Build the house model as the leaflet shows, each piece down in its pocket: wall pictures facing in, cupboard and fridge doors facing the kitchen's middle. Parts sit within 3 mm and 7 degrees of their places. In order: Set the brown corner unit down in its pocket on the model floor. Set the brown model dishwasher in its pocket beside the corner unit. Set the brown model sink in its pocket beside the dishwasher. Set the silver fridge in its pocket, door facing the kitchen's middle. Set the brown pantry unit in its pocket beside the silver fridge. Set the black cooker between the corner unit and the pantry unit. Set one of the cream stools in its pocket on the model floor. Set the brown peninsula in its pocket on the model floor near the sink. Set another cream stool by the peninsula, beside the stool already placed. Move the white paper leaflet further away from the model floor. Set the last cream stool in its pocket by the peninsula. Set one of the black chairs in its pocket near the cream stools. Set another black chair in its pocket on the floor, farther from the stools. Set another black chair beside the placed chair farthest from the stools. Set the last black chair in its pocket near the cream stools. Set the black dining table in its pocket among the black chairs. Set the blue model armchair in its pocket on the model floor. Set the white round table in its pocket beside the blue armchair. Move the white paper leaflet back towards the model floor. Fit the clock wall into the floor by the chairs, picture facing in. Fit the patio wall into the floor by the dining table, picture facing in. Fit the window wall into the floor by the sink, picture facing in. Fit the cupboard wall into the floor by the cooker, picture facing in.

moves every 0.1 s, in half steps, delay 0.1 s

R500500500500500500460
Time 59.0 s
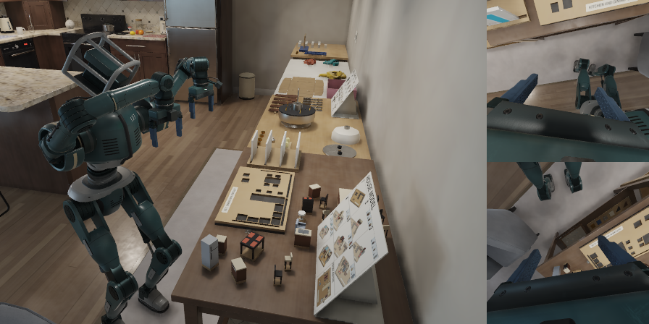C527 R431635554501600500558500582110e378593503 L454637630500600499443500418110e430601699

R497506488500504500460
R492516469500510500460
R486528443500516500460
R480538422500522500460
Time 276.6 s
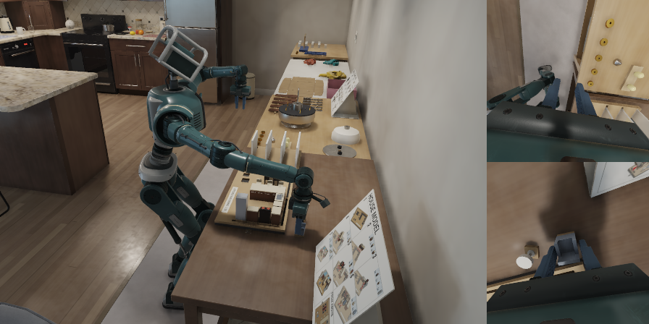C527 R552708520500600500470500405040e482643543 L496670751500600500596500474030e434631791

R500500500500500500494
R500500500500500500494
hold
hold
R500500500500500500494
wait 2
R500474500
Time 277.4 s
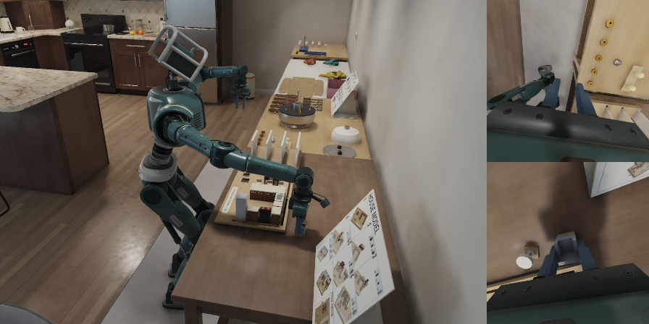C527 R552708520500600500470500405035e482643543 L496670751500600500596500474030e434631791

R502444499
R500414500
R499400503500498500500
R492394514500486500500
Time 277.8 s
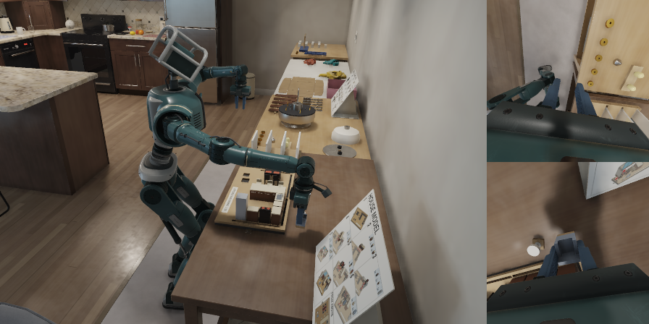C527 R553695520500600500470500405035e481639543 L496670751500600500596500474030e434631791

R482402531500468500500
R469436553500444500500
R458472573500424500500
R453494583500414500500
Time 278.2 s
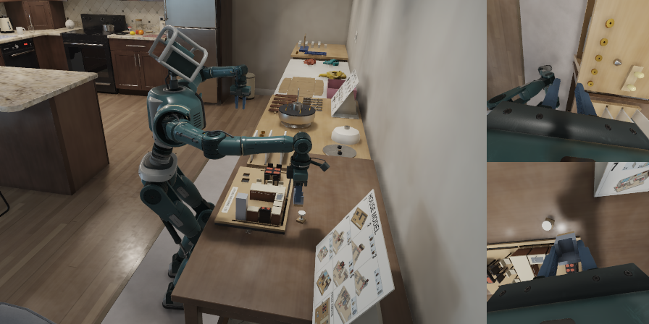C527 R549679527501600500492500400035e475632539 L496670751500600500596500474030e434631791

R454500585500412500500e457500474
R452502585501412502500
R452502585501410502500
R454502585501410502500
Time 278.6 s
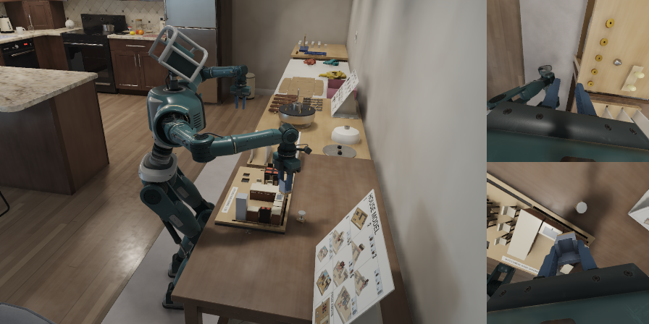C527 R538678547501600499560499420035e466632533 L496670751500600500596500474030e434631791

R454502585501412502500
R453502587503412501500
R452502585503412501500
R454500585500412500500e500494500
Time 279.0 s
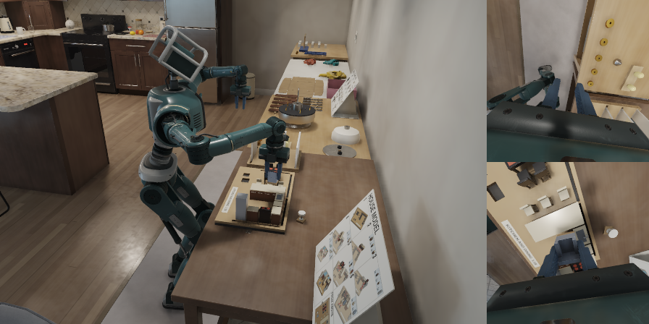C527 R529678565501600500596499472035e463633531 L496670751500600500596500474030e434631791

R454500585500412500500e509490505
R454500585501412502500e514492508
R454502585501412502500
R453500583500412500500
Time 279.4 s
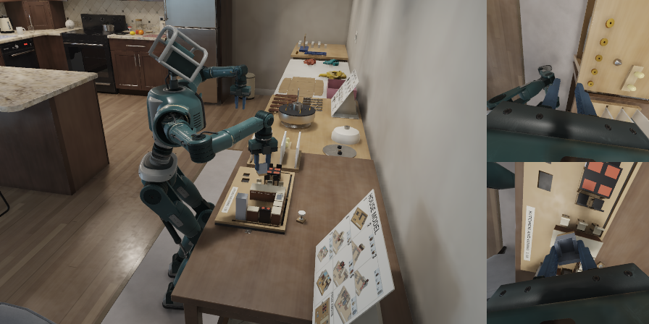C527 R519678583500600500593500536035e464632532 L496670751500600500596500474030e434631791

R454500585500412500500
R454500585500412500500
R454504580501416502500e539488528
R461526569501428502500e535496525
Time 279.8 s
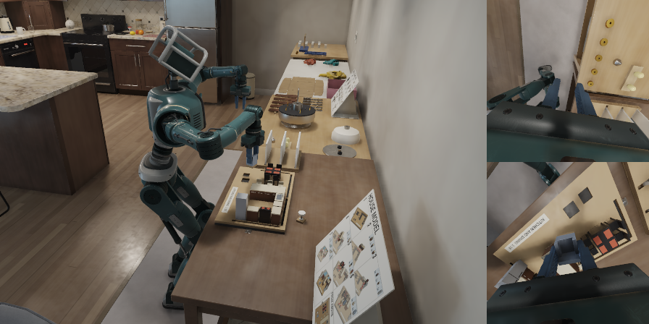C527 R511678598501600499559500581035e471631536 L496670751500600500596500474030e434631791

R469548553501444502500e532510522
R482562531502468499500e518518512
R494564511502488499500e509526505
R499560503e505528502
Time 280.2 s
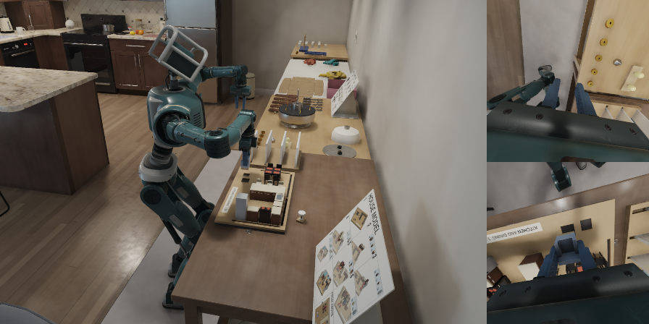C527 R504688610501600500520500598035e478632540 L496671751500600500596500474030e434631791

R500552500e502516499
R500532500e499508498
Re499506498
hold
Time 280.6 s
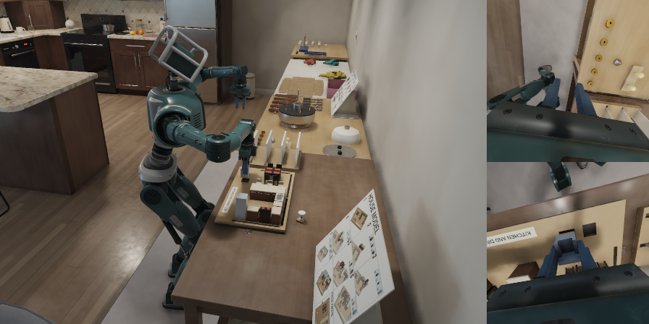C527 R504697610501600500520500598035e478636540 L496670751500600500596500474030e434631791

hold
hold
hold
hold
R502512499
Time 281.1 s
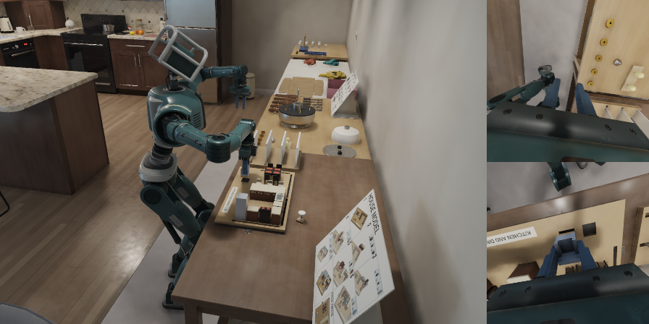C527 R504697610501600500520500598035e478636540 L496670751500600500596500474030e434631791

R502524499499502498500
R502526499
R500518500
R500516500
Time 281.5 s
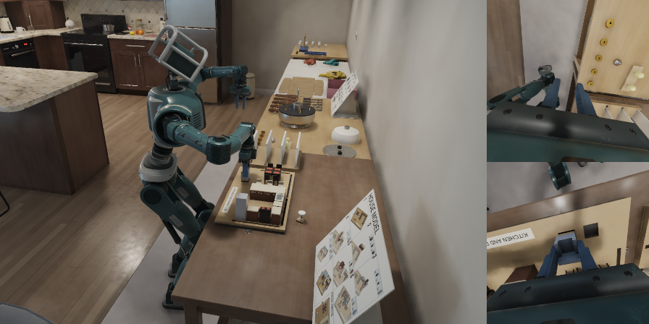C527 R505701610501600500521500598035e479638540 L496670751500600500596500474030e434631791

R501514502
R500516500
R500518500
R500512500
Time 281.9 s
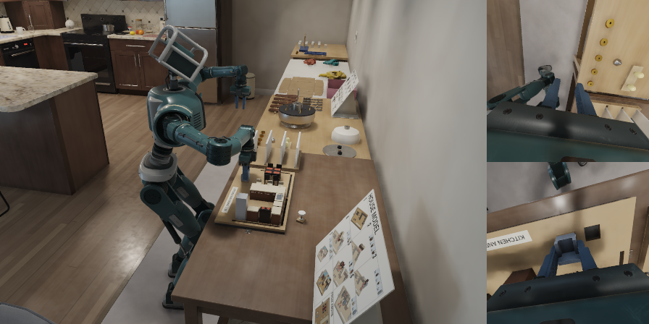C527 R505704610502600500521500598035e479639541 L496670751500600500596500474030e434631791

R500504500
hold
R500504500500500500500
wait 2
R500504500500500500512
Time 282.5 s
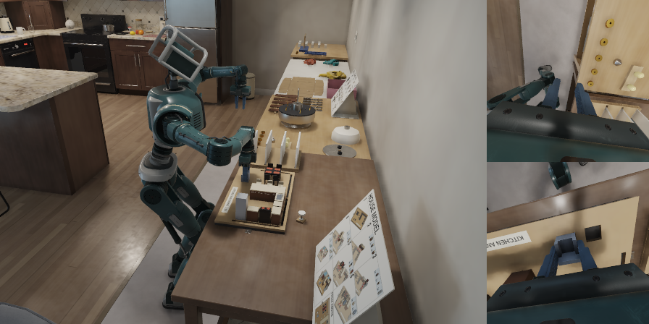C527 R505705610501600499521501598035e479640541 L496670751500600500596500474030e434631791

hold
hold
hold
hold
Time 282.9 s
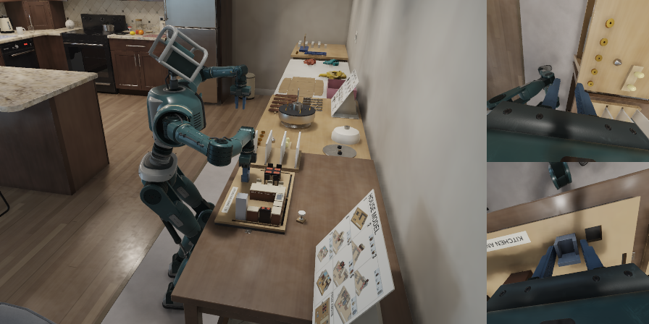C527 R505706610501600499521501598047e479640541 L496670751500600500596500474030e434631791

hold
R500476500
R500450500
R501426497500502500500
R506420489500508500500e490464495
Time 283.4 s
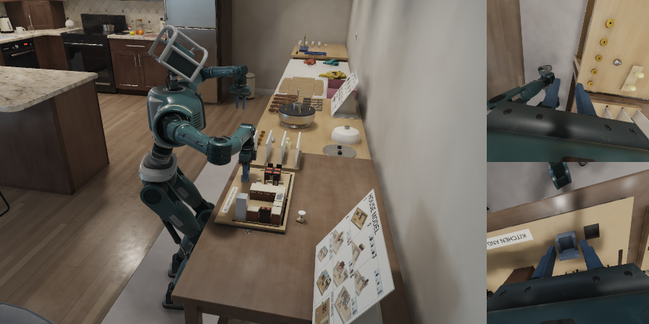C527 R505702610501600499521500598047e479638541 L496670751500600500596500474030e434631791

R530436462500532500500
R554464434500556500500
R568486415501570502500
R572496409501574502500
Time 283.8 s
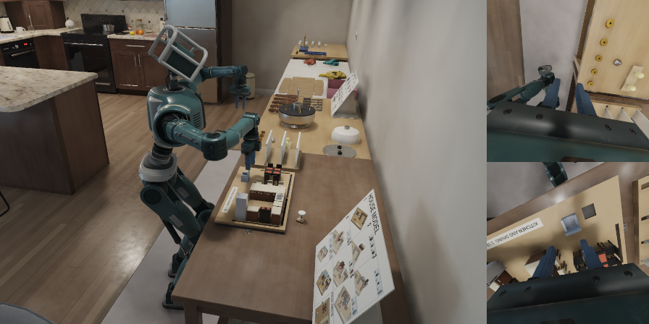C527 R510688603501600499542500591047e474633537 L496670751500600500596500474030e434631791

R574500409502574499500
R574500409499574498500
R574500409500574500500
R573500411500574500500e503494503
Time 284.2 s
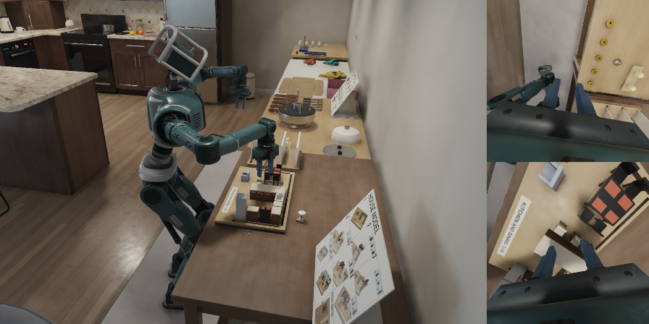C527 R524687586501600500579499561047e469635534 L496670751500600500596500474030e434631791

R574500411500576500500
R574498411499574498500
R574500409497574499500
R572500409498574501500
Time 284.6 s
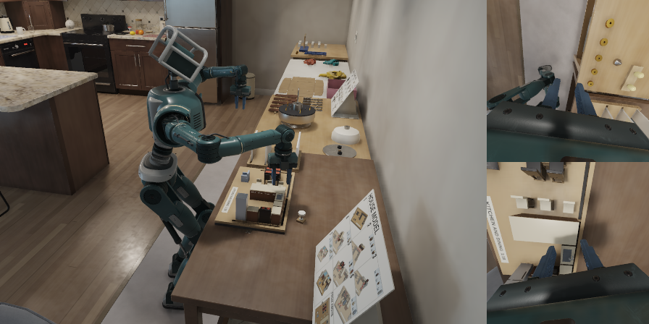C527 R540687564500600501600500504047e471634535 L496670751500600500596500474030e434631791

R570502415500572500500
R566504422499566498500
R551512443497548499500
R532520466497528499500
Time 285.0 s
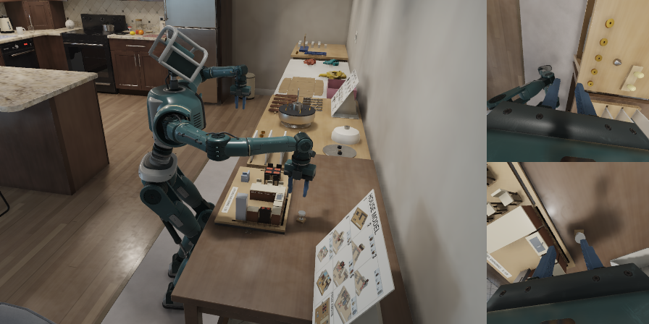C527 R553687547500600501591501458047e480634542 L496670751500600500596500474030e434631791

R516516485497512499500
R505506496499504498500
hold
R500500500500500500500
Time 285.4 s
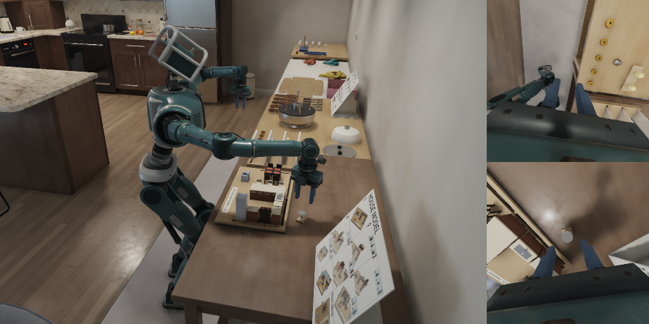C527 R559690541500600500581500442047e484636545 L496670751500600500596500474030e434631791

hold
hold
hold
R498524501500498500497
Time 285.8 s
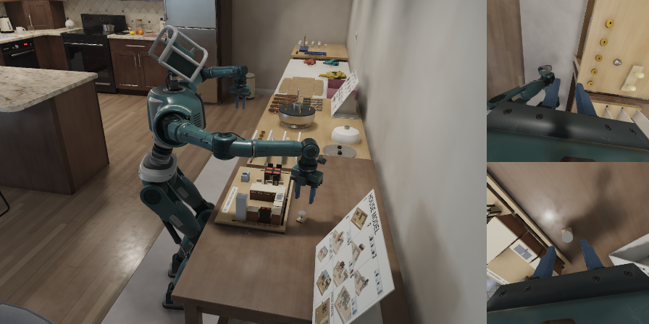C527 R559690541500600500581500442047e484636545 L496670751500600500596500474030e434631791

R497546499500496500500
R497560497
R497560499500498500500
R498558501500498500500
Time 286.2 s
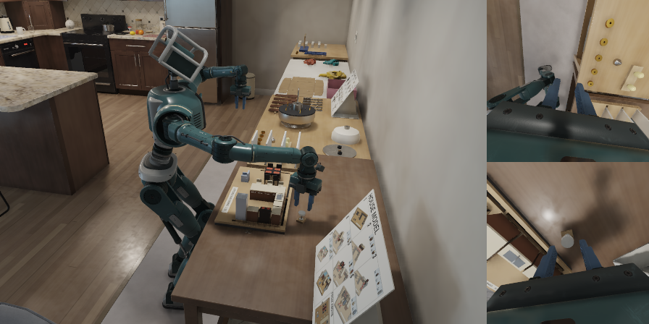C527 R558699540500600500582500443044e484639545 L496670751500600500596500474030e434631791

R498550501
R500530500
R500510500
hold
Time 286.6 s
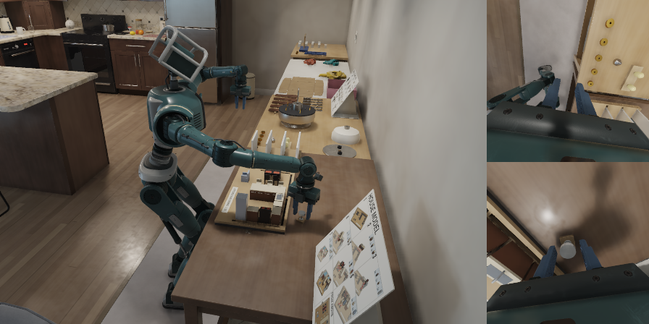C527 R558708540500600500583500444044e484643545 L496670751500600500596500474030e434631791

R500500500
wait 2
R500500500500500500494
hold
R500500500500500500494
R500500500500500500494
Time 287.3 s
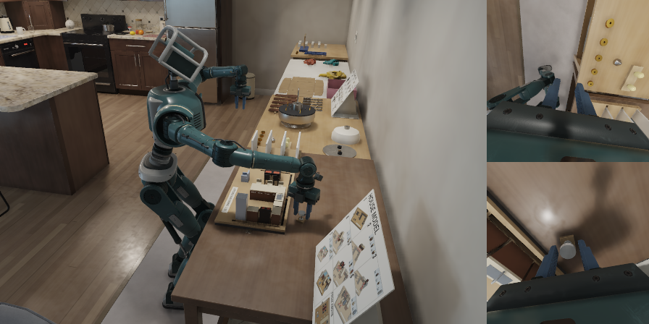C527 R558708540500600500583500444038e484643545 L496670751500600500596500474030e434631791

hold
R500500500500500500494
hold
R500500500500500500494
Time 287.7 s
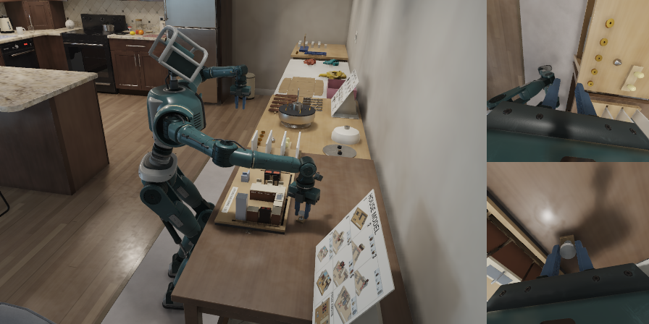C527 R558708540500600500583500444028e484643545 L496670751500600500596500474030e434631791

hold
R500500500500500500494
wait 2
R500474500
R500448500
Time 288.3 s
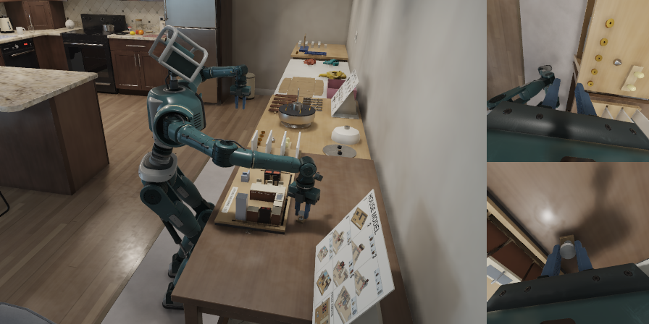C527 R558708540500600500583500444027e484643545 L496670751500600500596500474030e434631791

R500420500
R499406503e497458499
R491398514500498500500e493452494
R478404532500494500500
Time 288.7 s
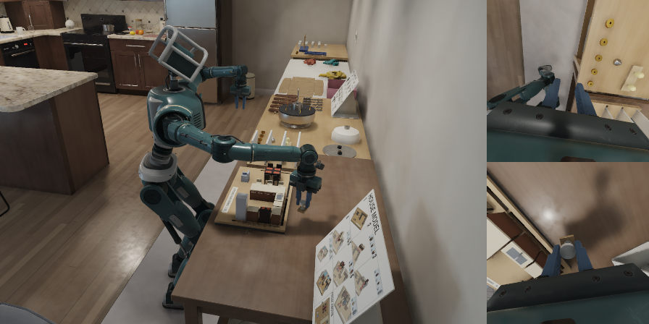C527 R558696540500600500583500444027e483637544 L496670751500600500596500474030e434631791

R459434559500490500500
R445464584501488502500
R437486596501486502500
R434496601501486502500
